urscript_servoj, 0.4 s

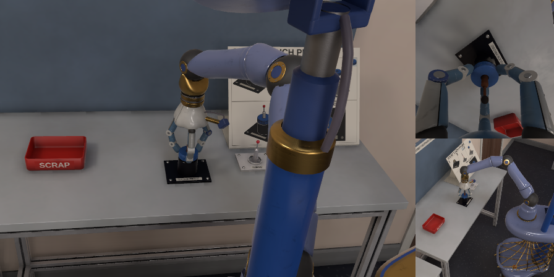R joints 43 46 46 81 -34 67 -87, 578 -143 70, 0 0 -100, -7 100 0, 46, tips 0 -31 146, 26 17 146, -27 15 146. Torso joints 492. Camera -299 423 792, 68 -49 -54, -54 -84 8
servoj([0.7560, 0.8025, 0.7960, 1.4082, -0.5858, 1.1758, -1.5261])
rq_move(172)
set_thumb([0.000, -0.031, 0.146])
set_index([0.026, 0.017, 0.146])
set_middle([-0.027, 0.015, 0.146])
set_torso([0.492])

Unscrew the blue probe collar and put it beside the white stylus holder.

servoj([0.8367, 0.8705, 0.9586, 1.4077, -0.7176, 1.2344, -2.2990])
rq_move(200)
set_thumb([0.000, -0.019, 0.142])
set_index([0.012, 0.004, 0.140])
set_middle([-0.011, 0.007, 0.140])
